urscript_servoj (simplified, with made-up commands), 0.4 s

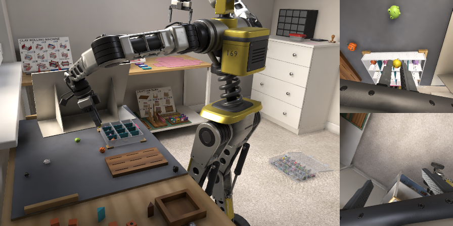R joints 125 29 -125 46 -59 92 73, 586 -317 422, 15 0 -99, -88 -45 -13, 110. L joints 69 86 -95 93 105 -76 54, 305 450 82, -21 -27 -94, 80 -60 0, 19. Torso joints 465. Base. Camera -655 995 551, 66 -66 -37, -70 -71 1
right: servoj([2.1903, 0.5001, -2.1885, 0.7953, -1.0228, 1.6087, 1.2827])
right: rq_move(0)
left: servoj([1.2107, 1.5023, -1.6544, 1.6150, 1.8260, -1.3209, 0.9427])
left: rq_move(212)
set_torso([0.465])
set_base([0.000, 0.000, 0.0000])

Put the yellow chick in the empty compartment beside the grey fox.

right: servoj([2.1896, 0.4990, -2.1884, 0.7936, -1.0228, 1.6087, 1.2822])
left: servoj([1.1536, 1.5717, -1.6591, 1.9200, 1.7702, -1.1253, 1.4137])
left: rq_move(214)
set_base([0.000, 0.000, 0.0001])
